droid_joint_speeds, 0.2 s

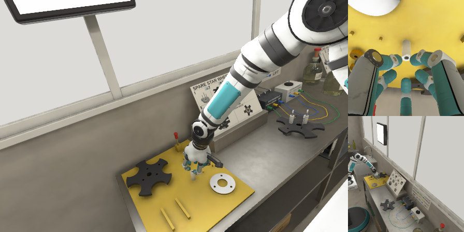R joints -15 26 119 1 16 -36, 579 136 924, 31 8 -95, 60 75 27, 32, tips 0 -24 147, 23 -8 147, 14 19 147, -14 20 146, -23 -8 147. Torso joints 701. Base. Camera 105 424 1489, 78 -39 -48, -52 -84 -16

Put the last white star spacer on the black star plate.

[-0.01, 0.27, -0.12, -0.08, -0.15, 0.12, 0.80, 0.000, 0.000, 0.000, 0.000, 0.000, 0.000, 0.000, 0.000, 0.000, 0.000, 0.000, 0.000, 0.000, 0.000, 0.000, 0.000, 0.000, 0.000, 0.00]
